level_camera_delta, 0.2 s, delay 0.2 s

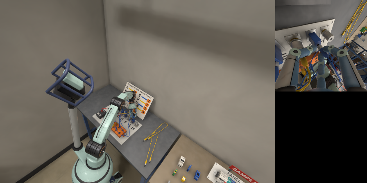R 30 1109 895, 13 75 -65, 23 -66 -71, 19, tips 0 -23 147, 14 7 147, -11 7 146. Base. Camera 1191, 5 64 77, 100 -7 0

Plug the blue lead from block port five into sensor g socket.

R500506500500500500485i492499497m508498496
